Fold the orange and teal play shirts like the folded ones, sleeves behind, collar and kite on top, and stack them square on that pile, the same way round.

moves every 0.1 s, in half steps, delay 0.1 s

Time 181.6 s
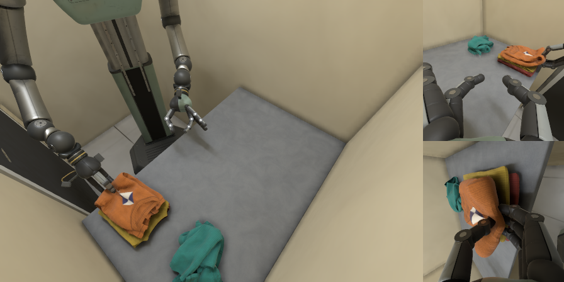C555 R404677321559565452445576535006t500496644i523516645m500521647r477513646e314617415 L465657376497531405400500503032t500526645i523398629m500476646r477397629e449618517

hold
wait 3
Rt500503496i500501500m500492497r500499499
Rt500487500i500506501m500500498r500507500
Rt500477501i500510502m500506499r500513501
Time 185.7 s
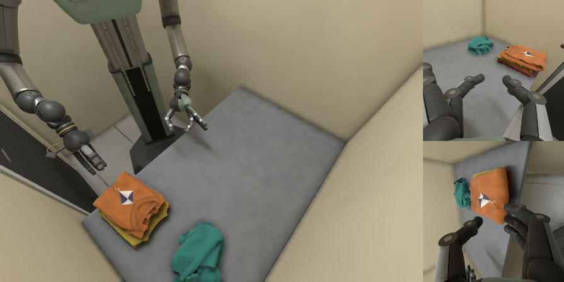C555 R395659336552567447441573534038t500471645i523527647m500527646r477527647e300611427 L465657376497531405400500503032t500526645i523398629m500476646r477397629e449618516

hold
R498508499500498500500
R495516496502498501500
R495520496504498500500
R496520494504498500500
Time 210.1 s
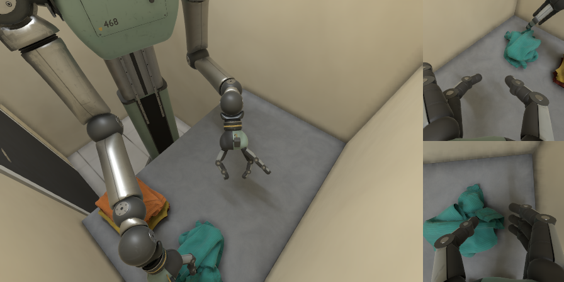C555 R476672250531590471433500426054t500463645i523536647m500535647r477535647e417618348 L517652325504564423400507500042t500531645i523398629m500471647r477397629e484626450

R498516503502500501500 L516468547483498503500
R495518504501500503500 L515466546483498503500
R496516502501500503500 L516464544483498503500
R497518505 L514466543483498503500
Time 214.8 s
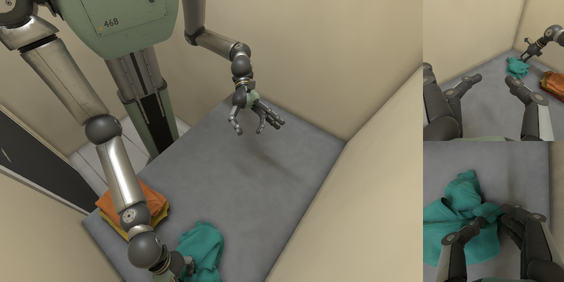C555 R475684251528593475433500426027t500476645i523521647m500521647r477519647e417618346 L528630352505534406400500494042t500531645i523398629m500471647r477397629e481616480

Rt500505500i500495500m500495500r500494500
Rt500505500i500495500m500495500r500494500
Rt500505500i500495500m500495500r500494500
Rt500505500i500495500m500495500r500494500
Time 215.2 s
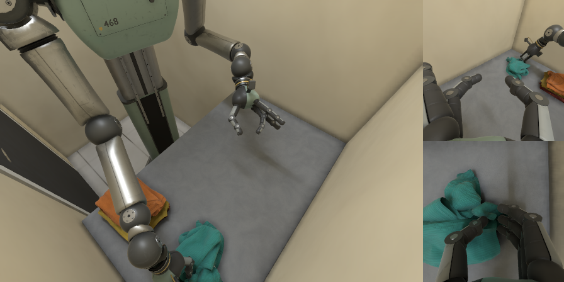C555 R475684251528593475433500426016t500481645i523516647m500515647r477513647e417618346 L528630352505534406400500494042t500531645i523398629m500471647r477397629e481616480

Rt500505500i500495500m500494500r500494500
Rt500505500i500495500m500494500r500494500
Rt500505500i500495500m500494500r500494500
Rt500505500i500495500m500494500r500494500
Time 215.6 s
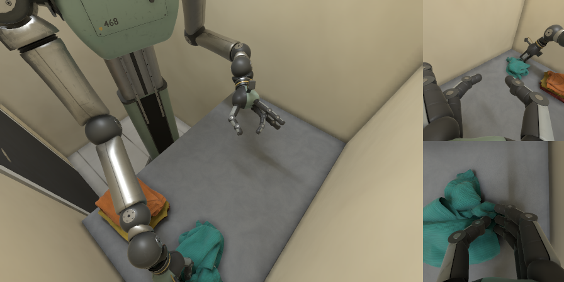C555 R475684251528593475433500426004t500487645i523510647m500509647r477506647e417618346 L528630352505534406400500494042t500531645i523398629m500471647r477397629e481616480

Rt500505500i500495500m500494500r500496499
Rt500505500i500494500m500494499
Rt500505500i500494500m500495499
Rt500506500
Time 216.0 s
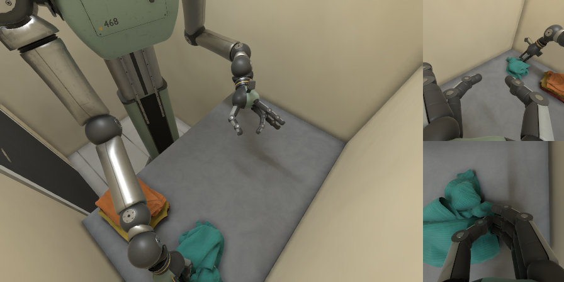C555 R475684251528593475433500426000t500491645i523504647m500505648r477501647e417618346 L528630352505534406400500494042t500531645i523398629m500471647r477397629e481616480

Rt500507499
Rt500505498i500498499m500494498r500499500
Rt500511495i500495498m500490496r500496499
Rt500516491i500493496m500487494r500493497
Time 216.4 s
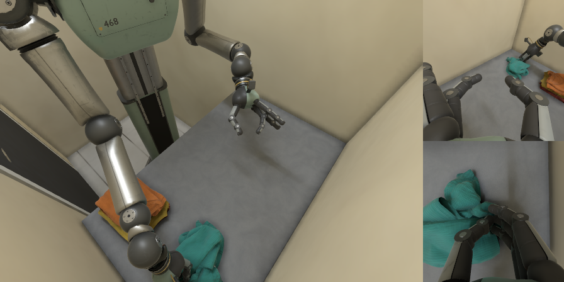C555 R475684251528593475433500426000t500493646i523500647m500506649r477500646e417618346 L528630352505534406400500494042t500531645i523398629m500471647r477397629e481616480

Rt500517491i500493497m500486494r500493497
hold
Ri500498499
hold
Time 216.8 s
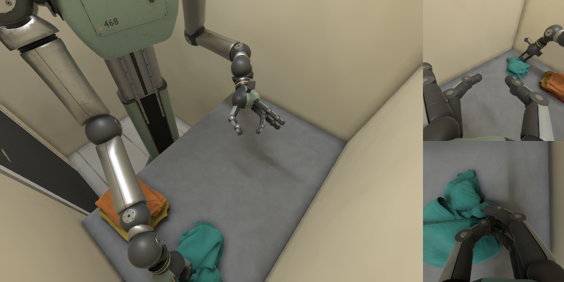C555 R475684251528593475433500426000t500496645i523492643m500508650r477493644e417618346 L528630352505534406400500494042t500531645i523398629m500471647r477397629e481616480

Rm500484493
hold
hold
hold
Rt500513493
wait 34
R501482506
R503464509
R504454512498498499500
R505452513497498498500e492506512
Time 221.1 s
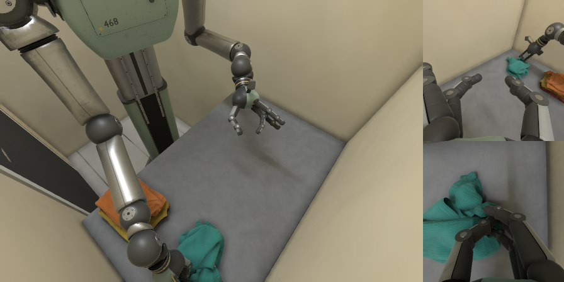C555 R476681252528592474433500426000t500496645i523492643m500508650r477493643e417618347 L528630352505534406400500494042t500531645i523398629m500471647r477397629e481616480

R504456512
R502462508498500499500
R503476507
hold
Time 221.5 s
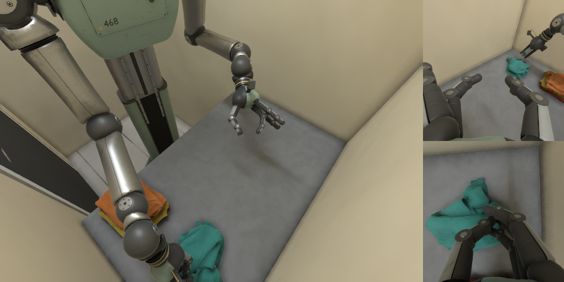C555 R477671254530592473433499425000t500496645i523492643m500508650r477493643e415619349 L528630353505534406400500494042t500531645i523398629m500471647r477397629e481616480

Rt500498500i500512503m500496497r500511503
hold
Rt500498500i500510503m500497497
Rm500497498
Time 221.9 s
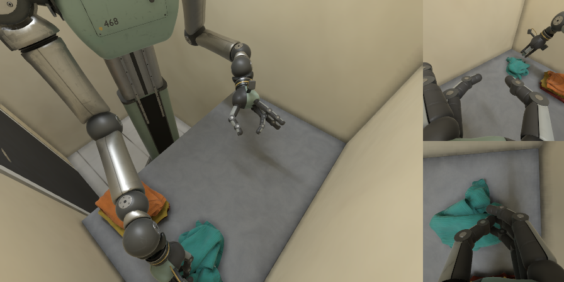C555 R477671255530592473433500425000t500494645i523500645m500508649r477499645e416619350 L528630352505534406400500494042t500531645i523398629m500471647r477397629e481616480

Rt500498500i500504501m500500499r500504501
Rt500484502i500518503m500514501r500518503
Rt500471502i500532502m500530501r500531502
Rt500468500i500534500m500534499r500534500
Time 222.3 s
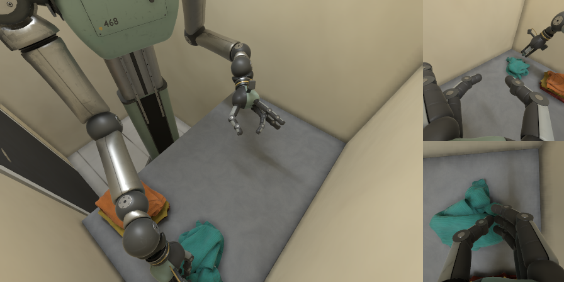C555 R477671255530592473433500425002t500490646i523508647m500510648r477507647e416619350 L528630352505534406400500494042t500531645i523398629m500471647r477397629e481616480

Rt500471498
Ri500516498m500515498r500517498
Rm500507499
hold
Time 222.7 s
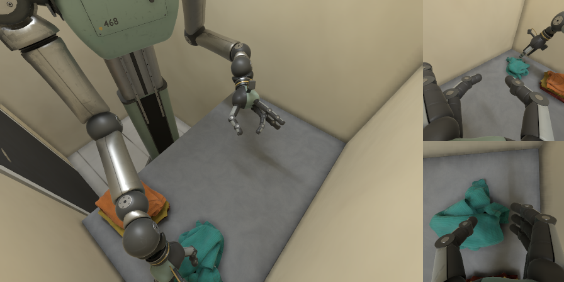C555 R477671255530592473433500425066t500458646i523540647m500542647r477540648e416619350 L528630352505534406400500494042t500531645i523398629m500471647r477397629e481616480

hold
hold
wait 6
R488504504t500503500i500497500m500497500r500497500
R477510506t500507500i500494500m500494500r500494500
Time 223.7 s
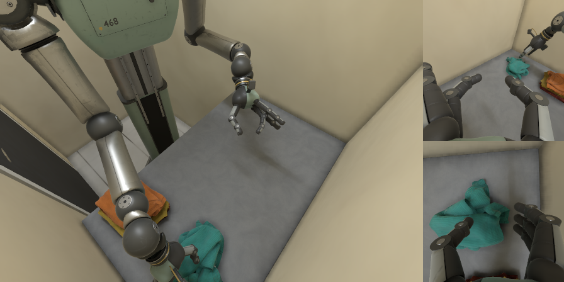C555 R477671255530592473433500425074t500453645i523545647m500545647r477545647e416619349 L528630352505534406400500494042t500531645i523398629m500471647r477397629e481616480

R471516507502500501500t500510500i500490500m500491500r500491500
R474518506t500512500i500489500m500489500r500489500
R474524509502500501500t500502500i500499500m500499500r500499500
R477526509502502501500t500507499i500496499m500496499r500496499
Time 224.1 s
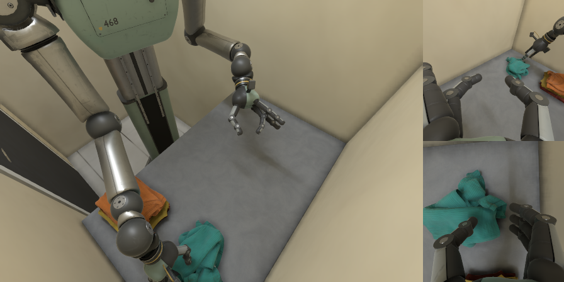C555 R471675256529592474433500426055t500463645i523535647m500536647r477536647e414621352 L528630352505534406400500494042t500531645i523398629m500471647r477397629e481616480

R484526509503502502500t500502500i500498500m500498500r500498500
R487528508503500502500t500505500i500495500m500495500r500495500
R490530508503500502500i500498500m500498500r500498500
R493530507t500510498i500495499m500495499r500495499
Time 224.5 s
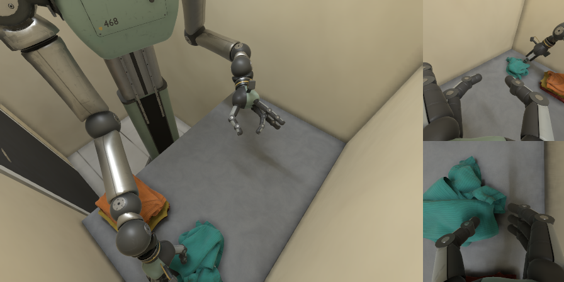C555 R468681258528593476433500426049t500466645i523533647m500533647r477533647e412621353 L528630352505534406400500494042t500531645i523398629m500471647r477397629e481616480

R495528504501500503500t500501500i500499500m500499500r500499500
R495524504501500503500m500499500r500499500
R496514502
R499504502
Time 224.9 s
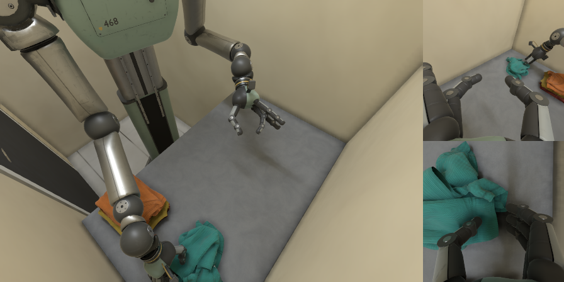C555 R467687258526594477433500426044t500469644i523531646m500531646r477531646e412621352 L528630352505534406400500494042t500531645i523398629m500471647r477397629e481616480

Rt500498500
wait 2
Rt500499501
Rt500499501
R499500502
R499504502
R499506502
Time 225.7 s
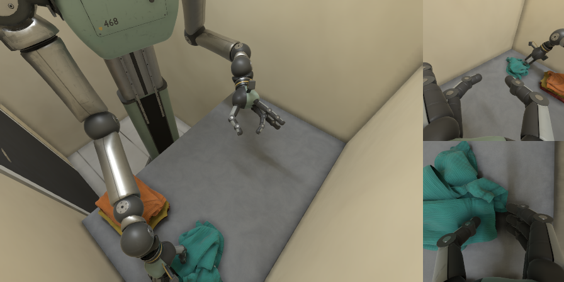C555 R468687258526594477433500426047t500467645i523531646m500531646r477531646e412621352 L528630352505534406400500494042t500531645i523398629m500471647r477397629e481616480

R499504502
R499504502
hold
hold
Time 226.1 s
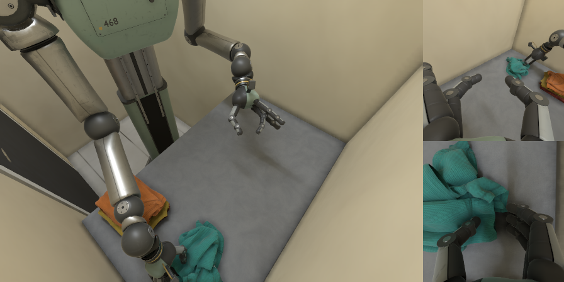C555 R468688258526594477433500426047t500467645i523531646m500531646r477531646e412621352 L528630352505534406400500494042t500531645i523398629m500471647r477397629e481616480

R497502501
R497504501
R499504502t500500499
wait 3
Rt500502500i500497500m500497500r500498500
Rt500504500i500495500m500495500r500496500
hold
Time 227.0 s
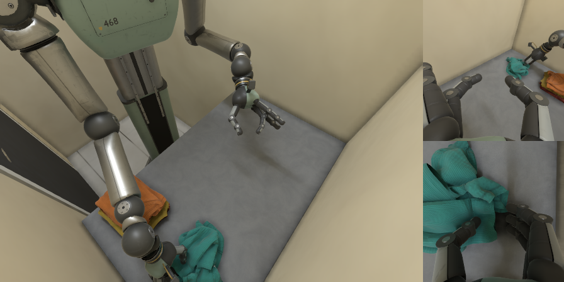C555 R468689258526594476433500426044t500468644i523530646m500530646r477531646e412621352 L528630353505534406400500494042t500531645i523398629m500471647r477397629e481616480

Rt500504500i500495500m500495500
Rt500504500i500495500m500495500r500496500
Ri500495500
Rt500504500i500495500m500495500r500496500
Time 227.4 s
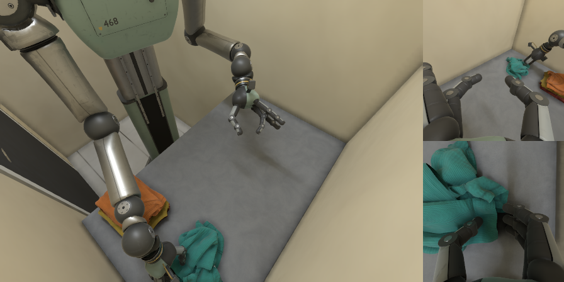C555 R468689258526594476433500426035t500472644i523524646m500524646r477529646e412621352 L528630352505534406400500494042t500531645i523398629m500471647r477397629e481616480

Ri500495500m500495500
Rt500504500i500495500r500496500
Ri500495500m500495500
Rt500504500i500495500m500496500r500496500
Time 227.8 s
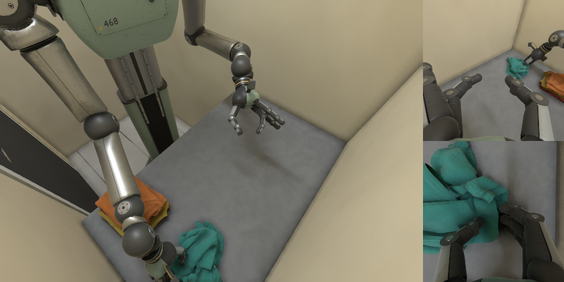C555 R468689258526594476433500426027t500475644i523518646m500519646r477528646e412621352 L528630353505534406400500494042t500531645i523398629m500471647r477397629e481616480

Ri500495500m500496500
Rt500504500i500495500m500495500r500496500
R498504503i500495500
Rt500504500i500495500m500495500
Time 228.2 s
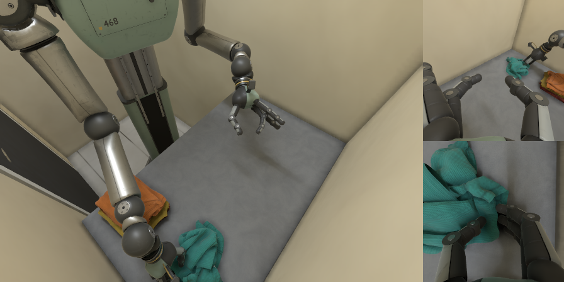C555 R468689258526594476433500426018t500478644i523513647m500514646r477527646e412621352 L528630353505534406400500494042t500531645i523398629m500471647r477397629e481616480

Rt500504500i500495500m500495500r500496500
Ri500495500m500495500
R498506503t500504500i500495500m500495500
Rt500504500i500495500m500495500r500496500
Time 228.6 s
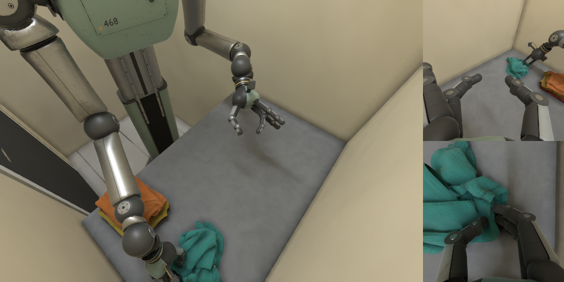C555 R468689258526594476433500426010t500481645i523507647m500509647r477525646e412621352 L528630353505534406400500494042t500531645i523398629m500471647r477397629e481616480

Ri500495500m500495500
Rt500504501i500495500m500495500
Rt500505500m500494500
R499504504t500505500
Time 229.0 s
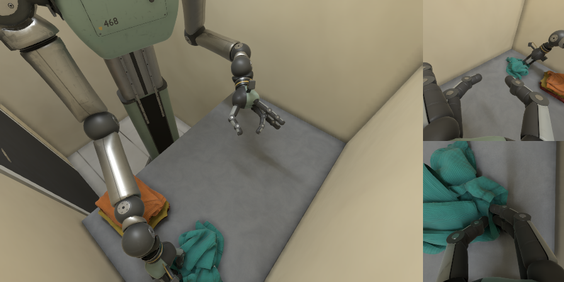C555 R467689258526594476433499426003t500484645i523502647m500505647r477525646e412621352 L528630353505534406400500494042t500531645i523398629m500471647r477397629e481616480

Rt500506500
Rt500502499r500496500
hold
R499506502r500496501
hold
R498504503r500496501
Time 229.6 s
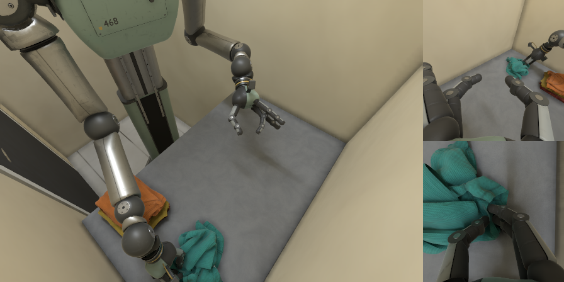C555 R468689258526594476433500426002t500484646i523501647m500504648r477523646e412621352 L528630353505534406400500494042t500531645i523398629m500471647r477397629e481616480

Rr500495500
Rr500494500
hold
Rr500494500
Rt500502499r500494500
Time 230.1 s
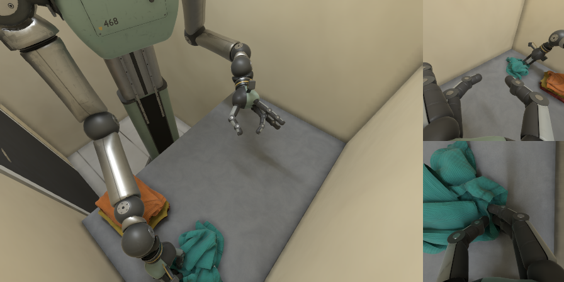C555 R467688258525594476433499426002t500484646i523501647m500504648r477519647e412621352 L528630352505534406400500494042t500531645i523398629m500471647r477397629e481616480

Rr500494500
Rr500494500
Rr500494500
R499504504r500494500
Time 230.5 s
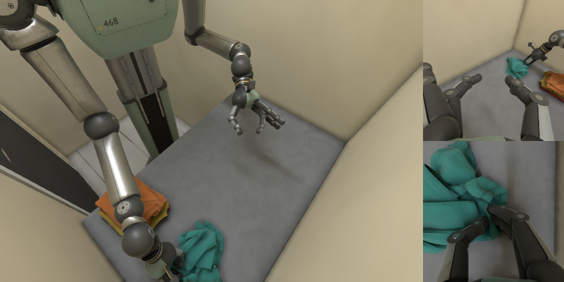C555 R467688258525594476433499426002t500483646i523501647m500504648r477516647e412621352 L528630353505534406400500494042t500531645i523398629m500471647r477397629e481616480

Rr500494499
Rr500494499
R501506503r500494500
hold
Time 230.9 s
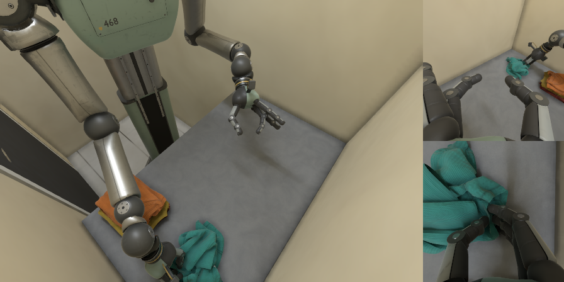C555 R467689258526594476433500426002t500483645i523501647m500504648r477510646e412621352 L528630352505534406400500494042t500531645i523398629m500471647r477397629e481616480

R499504504r500495500
Rr500495500
Rr500494500
Rr500495500
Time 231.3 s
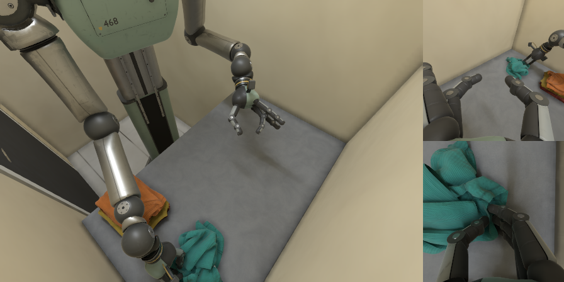C555 R467689258526594476433500426002t500483645i523501647m500504648r477506647e412621352 L528630353505534406400500494042t500531645i523398629m500471647r477397629e481616480

Rr500495500
Rt500506498i500497499m500494497r500498499
Rt500512495i500494497m500491495r500496497
Rt500517492i500492496m500489494r500494496
